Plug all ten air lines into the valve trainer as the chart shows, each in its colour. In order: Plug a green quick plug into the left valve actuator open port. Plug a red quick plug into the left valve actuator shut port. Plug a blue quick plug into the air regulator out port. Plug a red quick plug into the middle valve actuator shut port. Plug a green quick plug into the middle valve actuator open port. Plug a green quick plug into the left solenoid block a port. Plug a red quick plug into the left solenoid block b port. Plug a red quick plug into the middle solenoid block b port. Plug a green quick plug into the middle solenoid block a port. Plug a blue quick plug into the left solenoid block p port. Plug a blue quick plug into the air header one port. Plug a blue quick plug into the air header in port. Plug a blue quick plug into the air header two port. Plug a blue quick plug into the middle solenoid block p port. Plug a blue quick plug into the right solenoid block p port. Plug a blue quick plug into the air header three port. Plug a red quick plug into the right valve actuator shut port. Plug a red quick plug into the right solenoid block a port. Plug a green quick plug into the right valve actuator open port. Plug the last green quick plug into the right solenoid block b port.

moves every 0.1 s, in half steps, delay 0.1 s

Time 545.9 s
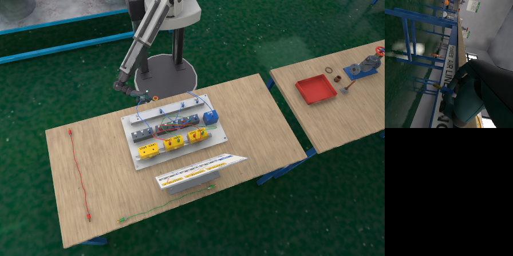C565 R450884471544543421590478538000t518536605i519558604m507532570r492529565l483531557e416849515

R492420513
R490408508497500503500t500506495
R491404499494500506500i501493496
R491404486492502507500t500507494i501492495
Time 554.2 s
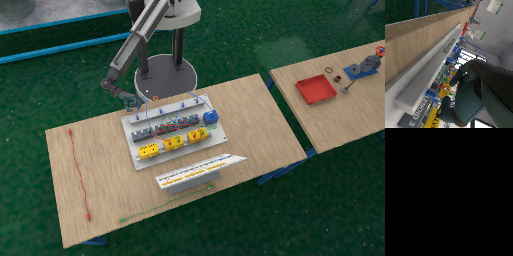C565 R438849438534534412593500536009t518528604i518568605m506536586r492532578l482532570e409820490

R481486511500504500500t500503499i500496498r500499499
R462488505498508501500t500499500i500499500
R444496492498510501500t500501500i500498500
R444504480502520495500t500504499i501495498m500500499r500500499l501500499
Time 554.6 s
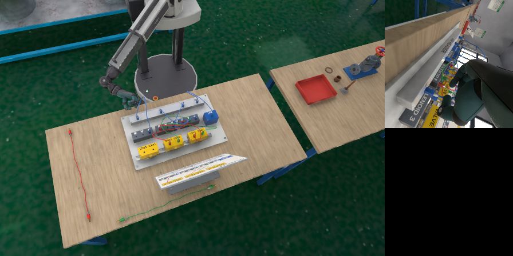C565 R432847440530533411595500532006t518530604i518565605m506536586r492531578l482532570e404818493

R459508474508532487500t500499500i500499500m500500501l501500500
R474510475510540480500t500501500r499500500
R484508478509542478500t500500501i500501501
R489508481509542478500
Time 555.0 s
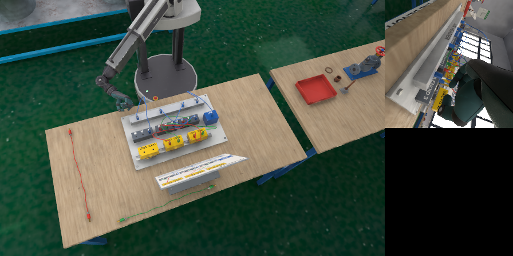C565 R423849435513536408599489510004t518531604i518564605m506536587r491531578l482532570e404822496

R491506482511542477500
R492506484512540474500
R494506483509540473500r501500500
R494506483509538473500
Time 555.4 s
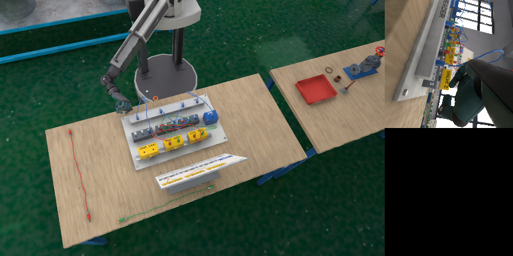C565 R420850431494543410594472480003t518532604i519563605m506536587r491531578l482532570e410824499

R496504482509536473500
R496504484508532474500
R498504488506528476500
R499502492505520485500
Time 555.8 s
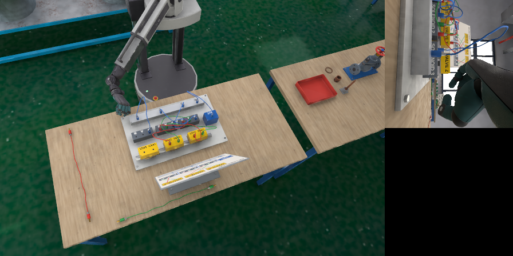C565 R418852428481550416579457457003t518532604i519563605m506536587r492531579l482532570e416825500

hold
hold
R502502499500500500500
B502498500
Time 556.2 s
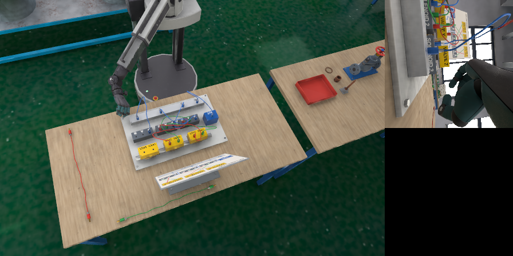C565 R418852428479553418575454451003t518532604i519563605m506536587r492531579l482532570e418825500

B508495500
B516490500
B524485500
B531480500
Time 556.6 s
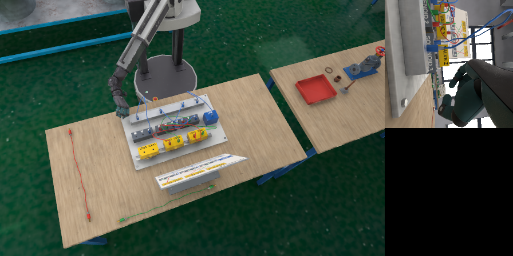C565 R417852423479553418575454451003t518532604i519563605m506536587r492531579l482532570e416825493

B537476500
B543471500
B549468499
B554465499
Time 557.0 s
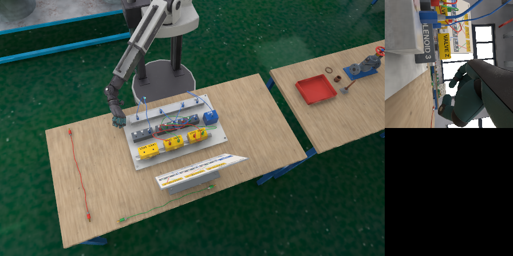C565 R413852404479553418575454451003t518532604i519563605m506536587r492531579l482532570e412825472

B557463500
B559462500
B560461500
B561461500
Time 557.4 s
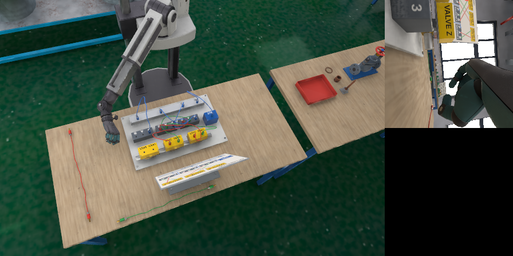C565 R406852375479553418574454451003t518532604i519563605m506536587r492531579l482532570e406825444

B560461500
B558462500
B555464500
B551467499
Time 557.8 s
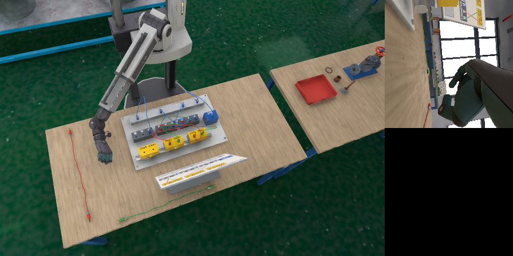C565 R400852346479553418574454451003t518532604i519563605m506536587r492531579l482532570e400825416

B547470499
B542473500
B535477500
B528482500
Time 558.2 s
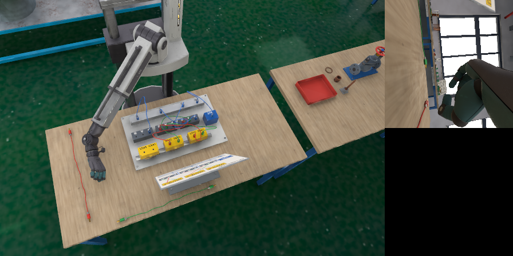C565 R396852324479553418574454451003t518532604i519563605m506536587r492531579l482532570e395825395

B520487500
B512492500
hold
hold
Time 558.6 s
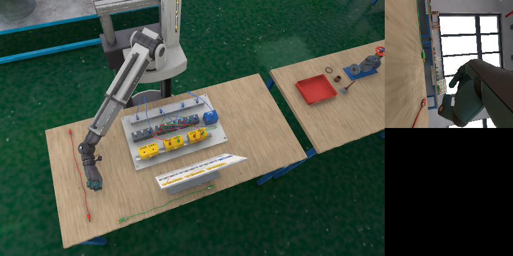C565 R394852315478553418574454451003t518532604i519563605m506536587r492531579l482532570e394825388

R501498502499502498500
R498502494503512490500
R497504486506522481500
R496504482507528472500
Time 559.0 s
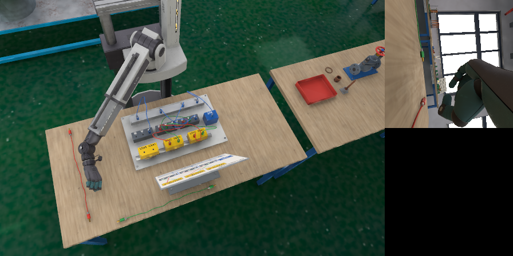C565 R393852315476555420569452446003t518532604i519563605m506536587r492531579l482532570e396825388

R495504481507532468500
R493504481509536465500
R493504481509536465500
R493504481507536466500
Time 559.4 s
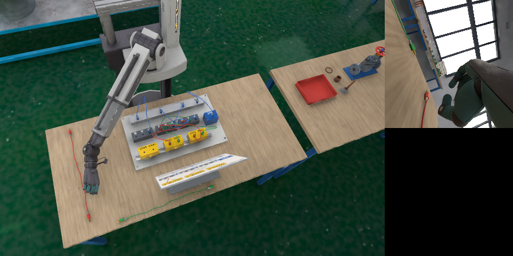C565 R391854312473565429541441430003t518532604i519563605m506536587r492531579l482532570e402825385

R493504481507536466500
R493504481506534464500
R493504481506534464500
R493504481506534464500
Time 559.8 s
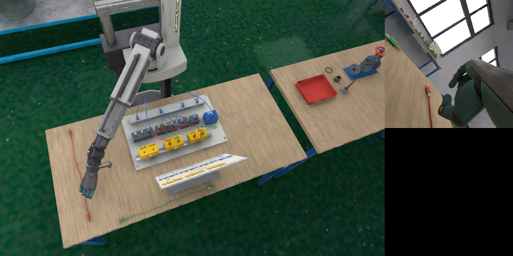C565 R389855309475575439506439421003t518532604i519563605m506536587r492531579l482532570e407823381

R493504481506534464500
R491504482506534464500
R493504481506534464500
R491504482506534464500
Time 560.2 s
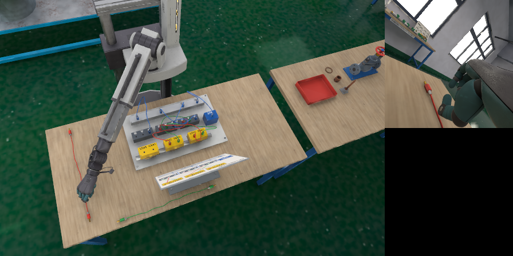C565 R388857306483583448471445422003t518532604i519563605m506536587r492531579l482532570e411821375

R491504482506534464500
R491506482506532464500
R491508482506534464500
R491508482506534464500
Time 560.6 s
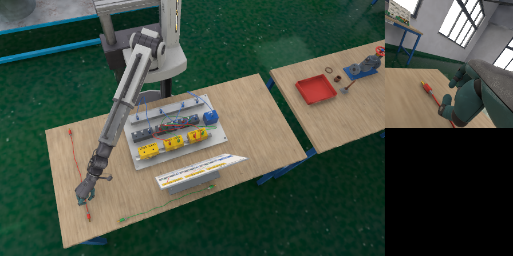C565 R387859302495588454439460431003t518532604i519563605m506536587r492531579l482532570e412817367

R492508484507534466500
R492510484506532468500
R495510485506528470500
R495510487505526473500
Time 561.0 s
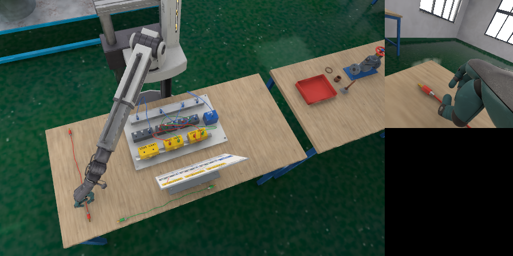C565 R385861299506590457417481448003t518532604i519563605m506536587r492531579l482532570e411814359

R496512489506522476500
R497514491506518481500
R497514492505514485500
R499510496503508490500
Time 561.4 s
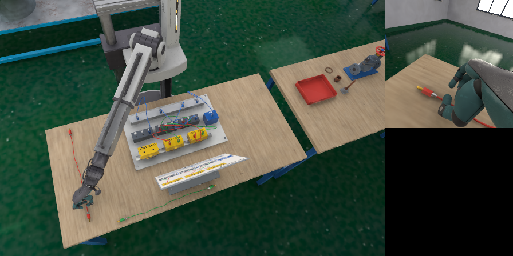C565 R384863297515590458408497461003t518532604i519563605m506536587r492531579l482532570e410813353

R501504497
hold
hold
R508506482
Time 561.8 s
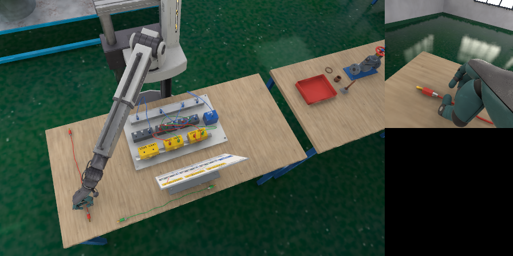C565 R384864297517590459407500463003t518532604i519563605m506536587r492531579l482532570e410814353

R516516467
R518524466501498502500
R513528476
R508526487
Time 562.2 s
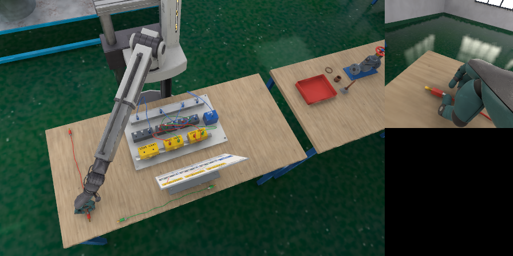C565 R387869291516590459407500462003t518532604i519563605m506536587r492531579l482532570e412818347

R504524492
R502518495
R501516497
hold
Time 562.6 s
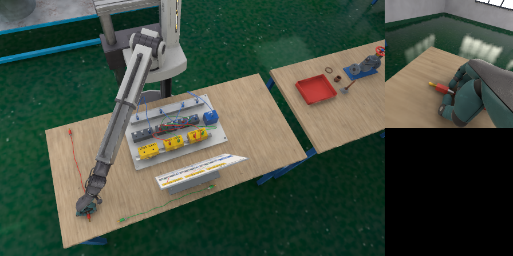C565 R388873290516590459408499462003t518532604i519563605m506536587r492531579l482532570e412821346

hold
Ri499501500
hold
Rt499501500i500499500
Rt499505501i500496500
hold
Ri500496500
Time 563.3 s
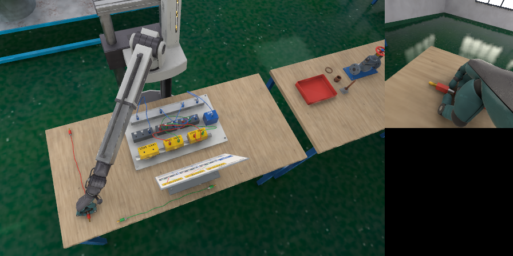C565 R388873290516590459408499462000t518535604i518561604m506536587r492531579l482532570e412821346

Rt499499499i500499499r500500499
Rt500502498i501496498m500499497r500499497l500500498
Ri501496497m500498496r500499496l501499497
R502498499t500505498i501495497m501498496r500499496l501499496
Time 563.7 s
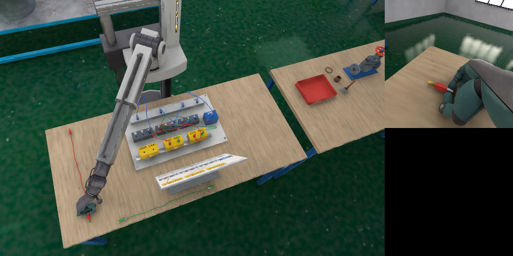C565 R388873290516590459408499462000t519536603i519558603m506535585r492531577l482532569e412822346

R502490499t500507497i501494497m501498496r500499496l501499496
R500480500t500508497m500498496r500499496l501499496
R499474503t500505498i501497500m500498496r500499496l501500496
R499466503i500499500m500499496r500499496l501500496
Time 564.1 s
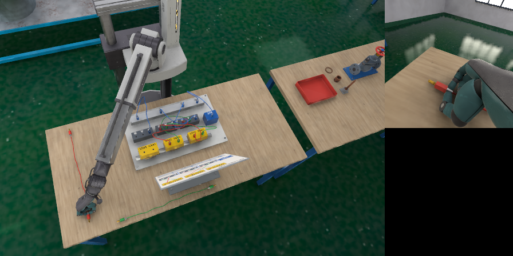C565 R388871290516590459407499462000t518537604i519556602m507533580r492530572l483530564e412818346

R499462504m500499496r500499496
R499474504i500498499r500499496l501500498
Rm500500497r500500496
hold
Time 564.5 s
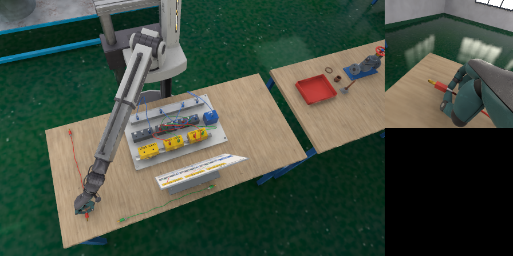C565 R387865291516590459408499462000t518537604i519557603m507532576r492528568l484530560e412814347

hold
R507482502498496505500m500501498r499500498
R513464508496488512500
R523450515493480522500
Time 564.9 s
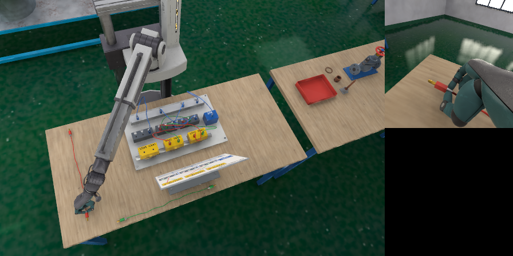C565 R388861292514590459409495459000t518537604i519557603m507533573r492529567l483531559e413812349

R530446519491474529500
R535448521491470533500t500504497r500501498
R536452523491468535500t500505496i500496498m500500499r500500497l500500499
R536456523494468536500t501506496i501495498m500500498
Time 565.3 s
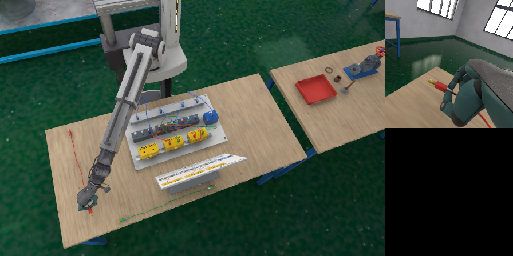C565 R395850296503589455423473442000t518538604i519557603m507533573r492529567l483531559e420807360

R536458523494468536500t501507495r500500497
R537460525494468536500t501508494i501494497m500500498r500500497
R537464525493468534500t500509494i501494497l501501500
R538466523494468536500
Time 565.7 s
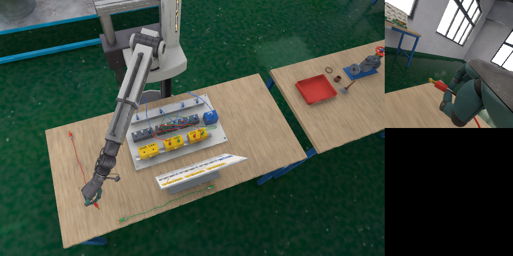C565 R402841301490586451449453428000t519538604i519557603m507533570r492529565l483531557e425804370

R538468523494468536500t500510494i501493497
R536468523494468536500
R534470524494470536500
R536472523496470536500
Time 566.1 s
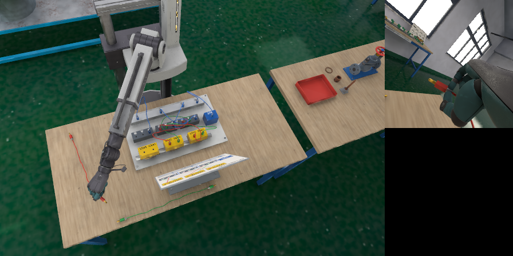C565 R409834306479580444481441422000t518538604i519556603m507533570r492529564l483531557e428803379

R538476523496468536500
R538478523494468536500
R536480523496470536500
R531482521496472531500
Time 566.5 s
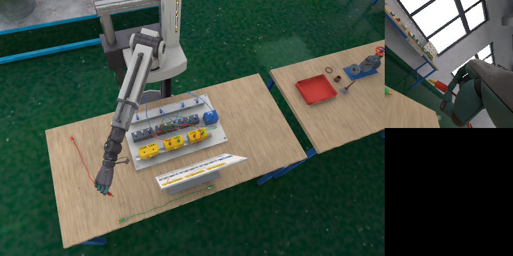C565 R416828310472572436515438423000t518538604i519556603m507533570r492529564l483531557e430801387

R526486518497476527500t501511493
R516492509497486516500
Rt501509494i501495498
R501500497500498500500t500506495i500497499
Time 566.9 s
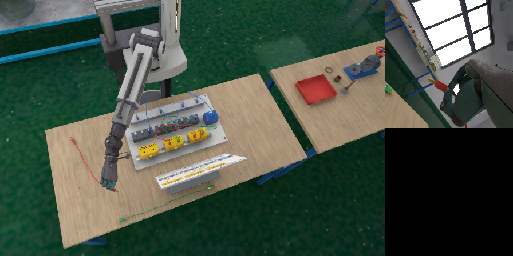C565 R420826313470567432531440427000t518538604i519557604m507533570r492529564l483531557e430800390

Rt500505496i500498499
Rm500500501r499501499l501500502
Rm500500502
hold
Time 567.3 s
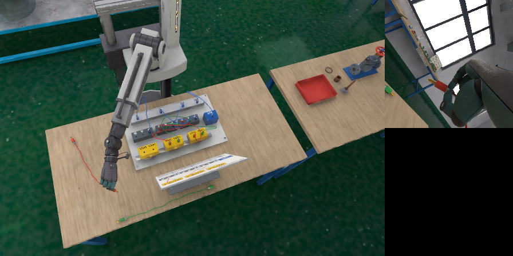C565 R420826313471567432531440427000t518538604i519558604m507533571r492529565l483531557e429800390

B494505500
B483514500
B472523501
B465529501
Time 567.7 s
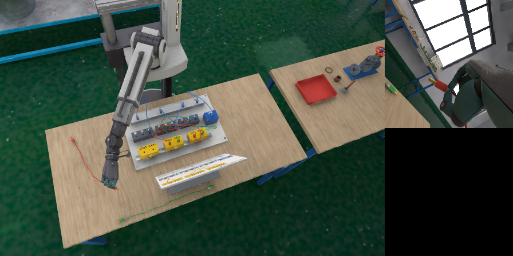C565 R422826320471568432531440427000t519538604i519558604m507533572r492529565l483531557e432800397

B460533501
B459534501
B462532501
B468527500
